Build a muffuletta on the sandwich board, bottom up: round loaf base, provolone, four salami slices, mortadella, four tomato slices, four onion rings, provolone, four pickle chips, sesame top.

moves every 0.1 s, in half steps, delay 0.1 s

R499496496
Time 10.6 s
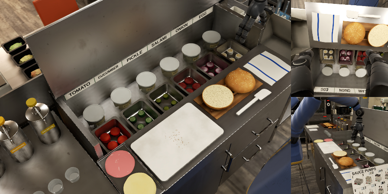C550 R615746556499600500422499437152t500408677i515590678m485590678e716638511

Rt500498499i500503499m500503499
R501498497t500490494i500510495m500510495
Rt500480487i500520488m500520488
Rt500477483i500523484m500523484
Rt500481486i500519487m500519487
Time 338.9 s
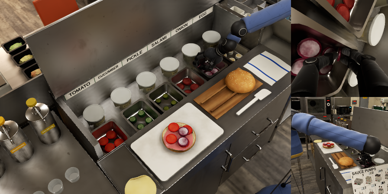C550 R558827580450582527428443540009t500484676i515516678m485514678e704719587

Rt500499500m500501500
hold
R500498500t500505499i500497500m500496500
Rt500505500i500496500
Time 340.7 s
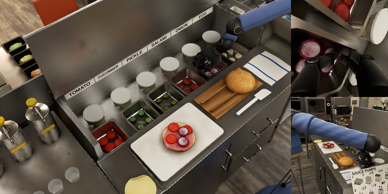C550 R558826579455585527427447544004t500487677i515514678m485512678e698718587

R516432491502490506500e541470506
R517412493504482509500e563464507
R517402496506478513500e574462505
R515402497506476513500e574464502
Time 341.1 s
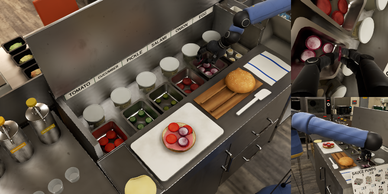C550 R562811578448582525426443536004t500487677i515514678m485512678e706712589

R513404494505474514500e575464499
R508406487505474514500
R503418473504470512500
R493432459501468512500
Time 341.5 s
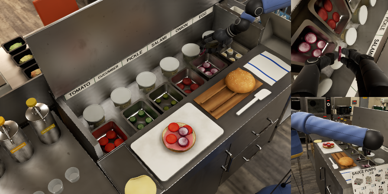C550 R564791576436575517427434519004t500487677i515514678m485512678e721704589

R482452446500466510500
R475468432500464507500
R468484422499464506500
R464494416498464504500e466502504
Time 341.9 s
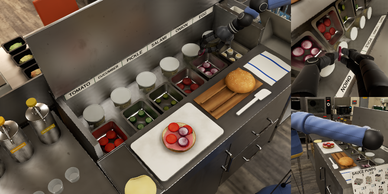C550 R560782564430571500429430500004t500487677i515514678m485512678e726702589

R461498412499464503500
R461496412499464503500
R461498412498464504500
R461498412498464504500
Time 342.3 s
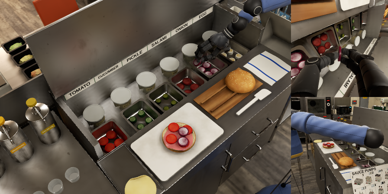C550 R552781544431570481433428481004t500487677i515514678m485512678e716703590

R462498414499464503500e438506502
R461498412499464503500
R459496412497464502500
R459496412497464502500
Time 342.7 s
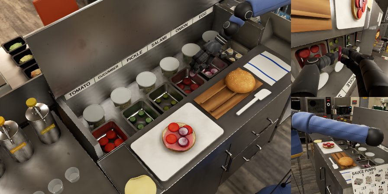C550 R544782525437568462442426465004t500487677i515514678m485512678e703705590

R460496414498464501500e418504494
R461498412498464501500e413504490
R460498411497464502500e410504487
R460498411497464502500
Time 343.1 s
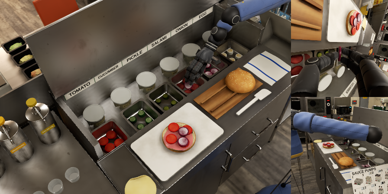C550 R535782506449566445454425452004t500487677i515514678m485512678e684707588

R460496414497464502500
R459496412498464501500
R459500412498464501500e394496466
R459498412497464502500e391492461
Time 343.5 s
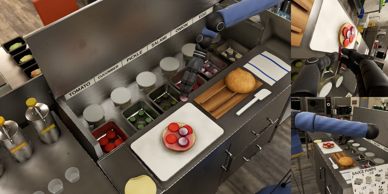C550 R527782486465564432470423443004t500487677i515514678m485512678e663707583

R459498412498464501500e386488455
R459498412498464501500e386486448
R459496409497464499500e382484438
R457496410497466499500e379482431
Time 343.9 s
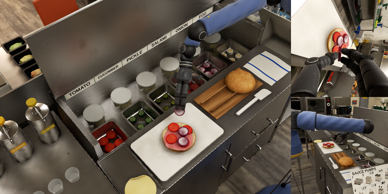C550 R519782467485562423487422439004t500487677i515514678m485512678e639705572

R457498410498466501500e383478423
R460500411498466501500e385474414
R462506417498466501500
R466516426500470500500
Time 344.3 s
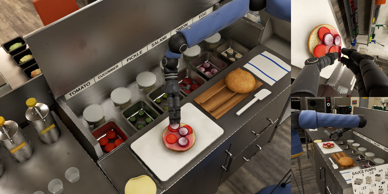C550 R511782447505560421504420440004t500487677i515514678m485512678e614700555

R479532452500482500500
R492544478500494500500
R503542498
R503528501
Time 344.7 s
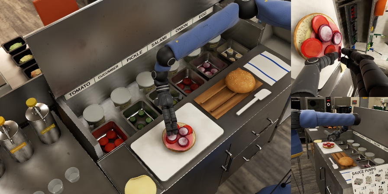C550 R507790439515560421511420441004t500487677i515514678m485512678e600699541

R502514496500500500500
hold
hold
R501498497
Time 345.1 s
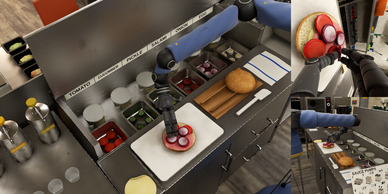C550 R507793439515560421511420441004t500487677i515514678m485512678e599702540

hold
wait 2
R501500497
hold
hold
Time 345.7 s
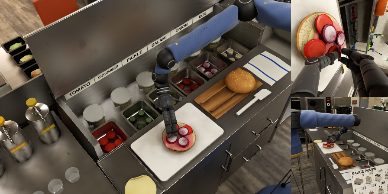C550 R507793439515560421511420441004t500487677i515514678m485512678e599702540

hold
R501500502
R500502507t500501500i500498499m500498499
R499498503i500499500m500499500
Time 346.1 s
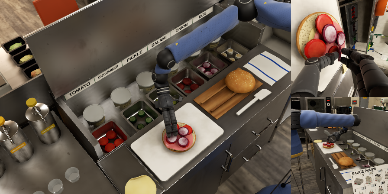C550 R507793440515560421511420441004t500487677i515514678m485512678e599702540

R501494494t500499500i500501500m500501500
R502492492t500498499i500503500m500503500
R503490493t500497500i500504500m500504500
R501492502t500496500i500505500m500505500
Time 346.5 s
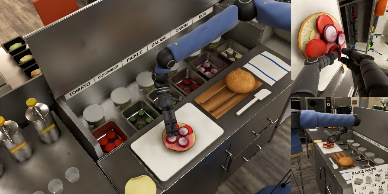C550 R507793440515560421511420441007t500485677i515515678m485514678e599702540

R500496510t500496500i500503500m500504500
R497498517
R496496522
R495492525
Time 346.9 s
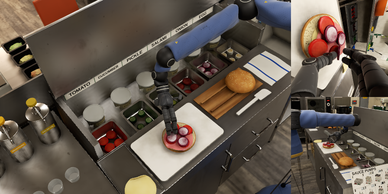C550 R507792442515560421511420441016t500481677i515519678m485518678e599701540

R495486525
R498470518
R504460519t500497500i500502500m500503500
R524470545506504501500
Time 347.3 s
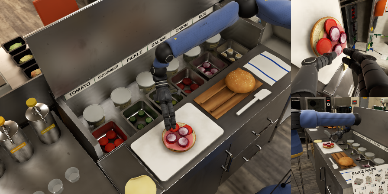C550 R505789448515560421511420441016t500480677i515519678m485519678e600698542

R542484575508506502500t500497500i500503500m500503500e554474553
R554490592508508502500t500497500i500504500m500503500e562472564
R555494593507508500500t500497500m500503500
R554494589509508499500t500496500i500503500m500503500
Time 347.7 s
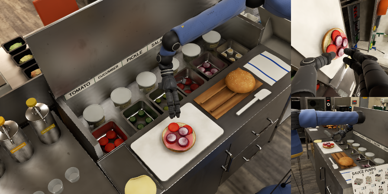C550 R513785463510564424509423437023t500477677i515522678m485522678e611692553

R553494587510506500500i500503500m500503500
R551494588510506500500t500498500
R553498590509508499500e560474544
R555498591509508499500
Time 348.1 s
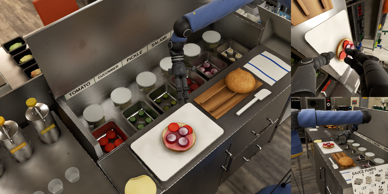C550 R523784483505569427506427432030t500473677i515526678m485526679e626687566

R553496590510506500500
R553498590510506500500
R553498590509508499500
R554498589509508499500e559478525
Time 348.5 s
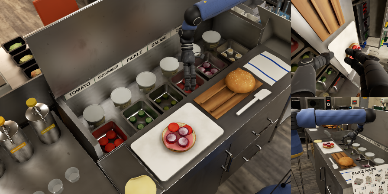C550 R534785504501573432502432427031t500473677i515526679m485526679e641682575

R553500587510506498500
R551502588510506498500
R553508587509508499500
R553516587509508499500
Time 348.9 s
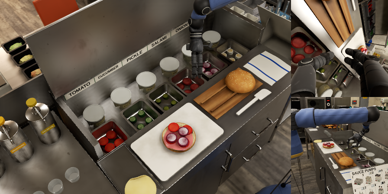C550 R545785525497578437497437422031t500473677i515526679m485526679e655678581

R552522586510508498500e538492510
R548532583510506498500e531496510
R547538582509506499500e531508510
R549544581509506499500e531514510
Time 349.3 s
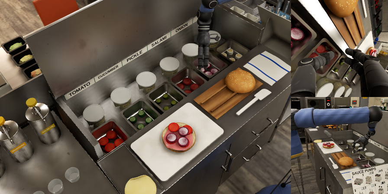C550 R556791545494581442492442419031t500473677i515526679m485526679e666677585

R547544579509506499500e525510507
R544542574509508499500
R541536566509506499500
R532530550508504497500
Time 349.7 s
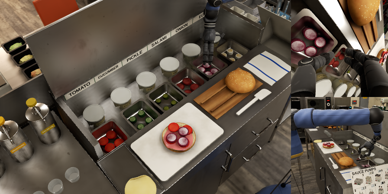C550 R566801563492584447487447417031t500473677i515526679m485526679e674679587

R521518534506504498500
R510508515
hold
hold
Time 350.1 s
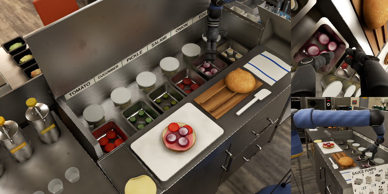C550 R570806572491586450484450415031t500472677i515526679m485526679e676681588

hold
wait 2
R499496496
hold
hold
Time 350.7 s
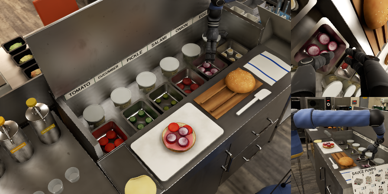C550 R570806572491587451484450415031t500472677i515526679m485526679e676681588

R501496497
hold
R501498497
R501510497507500500500
R501524494515500497500
R500538493521500495500
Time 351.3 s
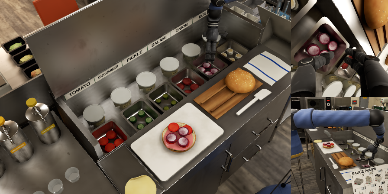C550 R570807572491588452484452414031t500472677i515526679m485526679e676681588

R500548493524500496500t500499500i500501500m500501500e474508494
R500552493525500495500e469510494
R499550491525500495500e467512494
R500544493518502497500e478518496
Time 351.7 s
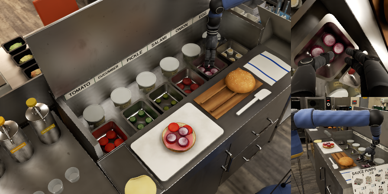C550 R570818572494594467483467407032t500472677i515527679m485527679e672682587

R501536497e486522497
R502532499
R501526497498500501500t500501499i500498499m500498499
R502518492491500501500t500501500
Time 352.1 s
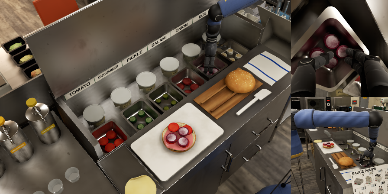C550 R570827572495597475482474405033t500472677i515527679m485527679e668685586

R502504492483500504500t500504500i500496500m500496500
R503498491482500505500t500502500i500498500m500498500
R503498491485500503500t500502500i500498500m500498500
R503496491488500504500t500502499i500498499m500498499
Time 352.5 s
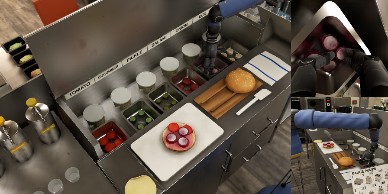C550 R570830570494594465482465408027t500474676i515524678m485524678e670689586

R503494491491500504500
R504494495498500501500
R503494498504500499500t500501501i500498501m500498501
R500494493t500503501i500497501m500497501
